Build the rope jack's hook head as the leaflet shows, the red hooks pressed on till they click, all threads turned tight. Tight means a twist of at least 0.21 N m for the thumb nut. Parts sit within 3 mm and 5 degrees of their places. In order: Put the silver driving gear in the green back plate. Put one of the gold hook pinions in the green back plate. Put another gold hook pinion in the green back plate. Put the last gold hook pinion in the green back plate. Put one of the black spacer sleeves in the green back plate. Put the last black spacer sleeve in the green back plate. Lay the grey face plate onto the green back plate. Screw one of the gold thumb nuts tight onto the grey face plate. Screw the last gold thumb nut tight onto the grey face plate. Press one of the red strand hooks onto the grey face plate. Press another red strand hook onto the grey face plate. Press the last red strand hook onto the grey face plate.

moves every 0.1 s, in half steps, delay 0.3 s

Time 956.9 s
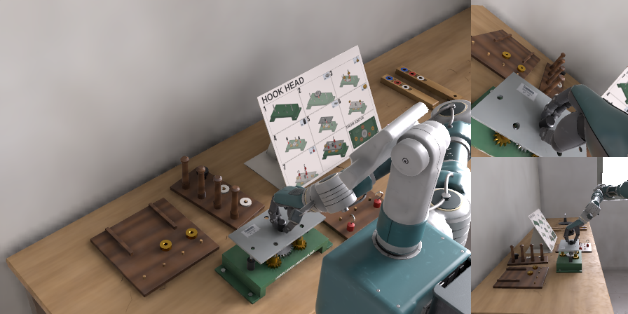C540 R532791531491599506433489573011t515533624i524560626m506559626r490543556l478542551e627726544

R500498496
R498500496
R498506496
R498510496
R500520496
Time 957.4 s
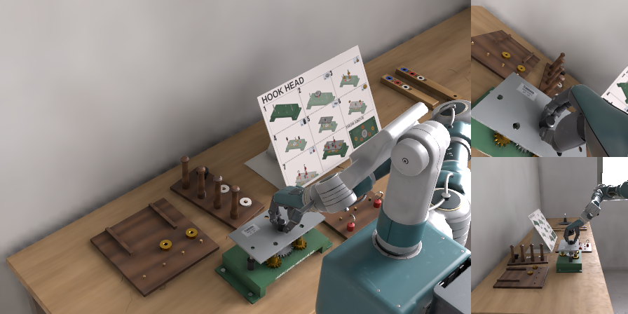C540 R532791531490599506433489574011t515533624i524560626m506559626r490543556l478542551e627726544

R500528496
R502532496
R500528498e494506500
R500516498
hold
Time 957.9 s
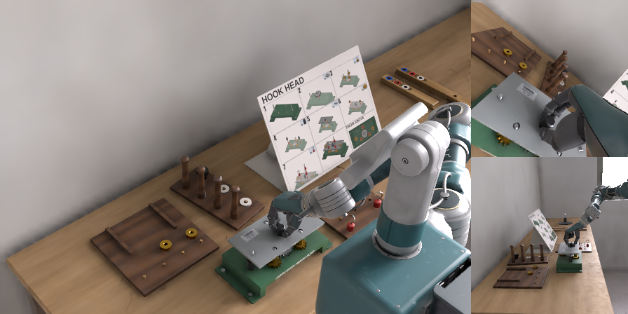C540 R532796531490599506433489574011t515533624i524560626m506559626r490543556l478542551e626729544

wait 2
R500500496t501511497i499493498m500493497
Rt500504499i500498499m500498499
Rt500499500i500501500m500501500
R500498498500502500500t500498500i500501500m500501500
R500492498500500500500t500498500i499502500m500501500
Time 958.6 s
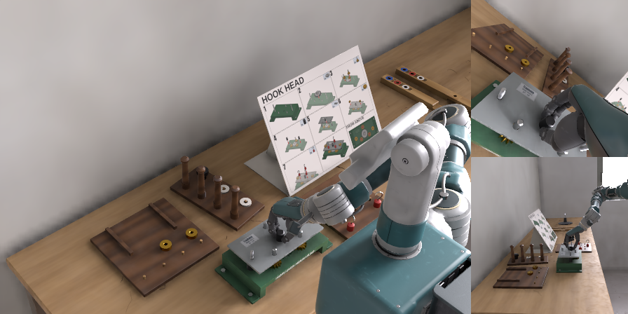C540 R532800531490599506433489574011t515533624i524560626m506559626r490543556l478542551e625730545

R500482496t500497500i499502500m500502500
R500476496t500495500i499507499m500507499r500499501l500499501
R500476496t500494500i500507499m500508499r500500503
R500486498r500499504l501498505
R500494498r500497505l501499503
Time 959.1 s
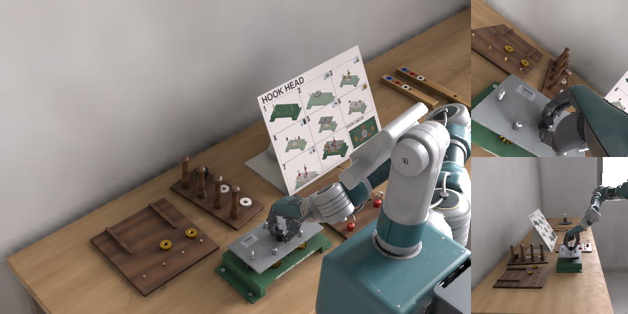C540 R532799531490599506434489574017t515530624i524563626m506562626r490543556l478542551e625729545

Rm501500500r500498506l501499506
hold
R500496498t501497500i500503500m500503500r500501503l500499504
R496484498500498500500t501491500i500509500m500509500r500500502
R486470499500496498500t500488500i500512500m500512500
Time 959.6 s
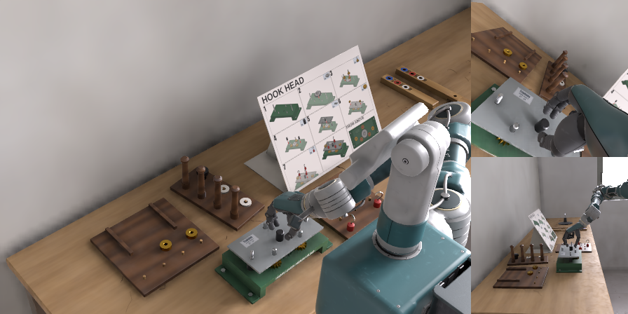C540 R532796531490599506433489574030t514524624i524569625m506570625r490540562l479540556e626728544

R460466501500494498500t500490500
R430474503500492498500
R408494507498490496500
R398510508498488496500
R398522508498488496500
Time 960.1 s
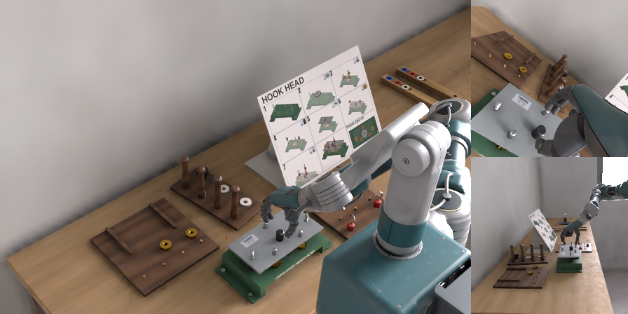C540 R529791531491599506432489572052t515513624i524581625m506581625r490540566l478539559e623726545

R400526506500486496500e406504505
R400528506500486496500e406506499
R400528506500486498500e411506495
R400530508498488498500e413514489
R400530508500488496500
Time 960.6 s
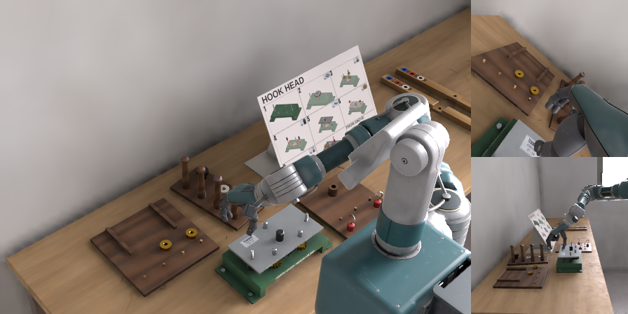C540 R503794534494600503424494565055t515511624i524582625m506582625r490540566l478539559e599726549

R402532508500486496500
R404534508500486498500
R412538507500490498500
R424540506500492498500
R450536504502494500500
